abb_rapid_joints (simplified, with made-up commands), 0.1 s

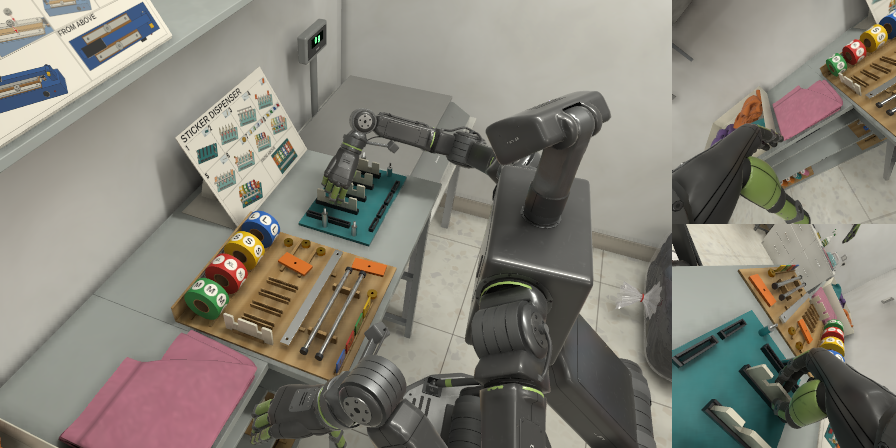R joints 42 54 -29 89 93 -83 -78, 497 -306 835, 29 -2 -96, -3 100 -3, 15, tips 15 32 124, 24 62 125, 6 61 126, -10 42 62, -22 41 56. L joints 140 107 -100 125 -91 95 -161, 311 439 1020, -1 0 -100, -100 0 1, 96, tips 15 12 123, 21 -106 124, 4 -106 125, -13 -107 122, -28 -104 102. Torso joints 327. Base. Camera 147 783 1792, 23 -70 -68, -95 -31 0
T_ROB_R: MoveAbsJ [42.1,54.2,-29.1,89.5,93.0,-82.7,-78.4], v10, fine, tool0;
T_ROB_R: g_MoveTo 14.8;
T_ROB_R: Set_thumb [14.9,31.8,124.1];
T_ROB_R: Set_index [23.5,62.1,125.4];
T_ROB_R: Set_middle [6.1,61.2,125.5];
T_ROB_R: Set_ring [-10.3,41.7,62.4];
T_ROB_R: Set_little [-22.1,40.7,56.4];
T_ROB_L: MoveAbsJ [140.4,106.8,-99.7,125.2,-91.1,95.3,-161.3], v10, fine, tool0;
T_ROB_L: g_MoveTo 96.0;
T_ROB_L: Set_thumb [15.1,12.0,123.1];
T_ROB_L: Set_index [21.1,-105.7,124.2];
T_ROB_L: Set_middle [4.0,-106.2,125.3];
T_ROB_L: Set_ring [-12.6,-106.9,121.5];
T_ROB_L: Set_little [-28.2,-104.4,102.2];
Set_torso [327.5];
Set_base [0.0,0.0,0.0];

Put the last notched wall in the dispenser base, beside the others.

T_ROB_R: MoveAbsJ [46.0,54.4,-28.7,91.0,93.9,-86.1,-74.7], v200, fine, tool0;
T_ROB_R: g_MoveTo 15.9;
T_ROB_R: Set_thumb [14.9,31.0,124.6];
T_ROB_R: Set_index [23.5,62.5,125.4];
T_ROB_R: Set_middle [6.1,61.7,125.6];
T_ROB_R: Set_ring [-10.3,41.7,64.4];
T_ROB_R: Set_little [-22.1,40.7,58.1];
Set_base [-0.2,0.1,0.0];
